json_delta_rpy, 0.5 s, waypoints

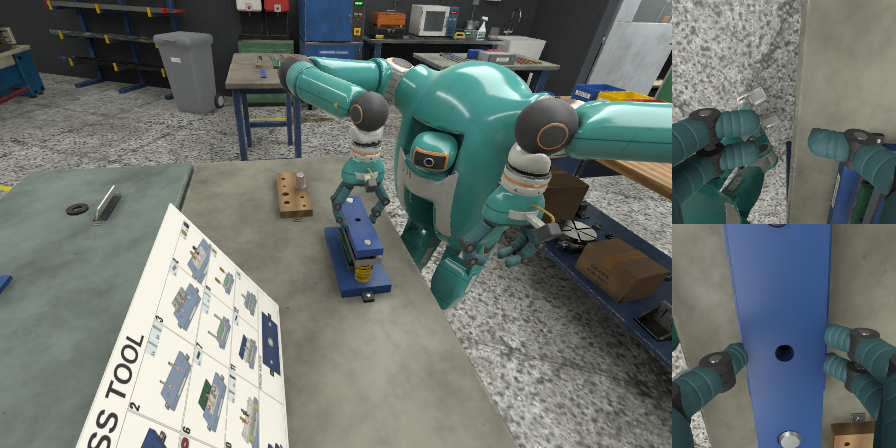R 398 43 124, 4 2 -100, 90 -44 3, 49, tips 0 -33 145, 12 34 147, -12 33 146. L 348 330 175, 0 0 -100, 89 -45 0, 30, tips 0 24 130, 12 -23 131, -12 -23 131. Base. Camera 834 517 553, -51 -65 -57, -80 60 3

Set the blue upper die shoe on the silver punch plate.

{"right": {"position": {"x": -1.1, "y": -0.4, "z": -6.2}, "rotation": {"roll": 0.1, "pitch": -0.1, "yaw": 0.0}, "grip": 0.27, "thumb": {"thumb_x": 0.0, "thumb_y": 36.1, "thumb_z": -15.1}, "index": {"index_x": 0.0, "index_y": -30.1, "index_z": -10.0}, "middle": {"middle_x": 0.0, "middle_y": -29.6, "middle_z": -9.5}}, "left": {"position": {"x": -0.8, "y": 0.0, "z": 0.6}, "rotation": {"roll": -0.2, "pitch": 0.3, "yaw": 0.0}, "thumb": {"thumb_x": 0.0, "thumb_y": 0.5, "thumb_z": -0.1}, "index": {"index_x": 0.0, "index_y": -0.4, "index_z": 0.1}, "middle": {"middle_x": 0.0, "middle_y": -0.6, "middle_z": -0.1}}, "base": {"forward": 0.4, "left": 0.4, "turn_left": 0.0}}
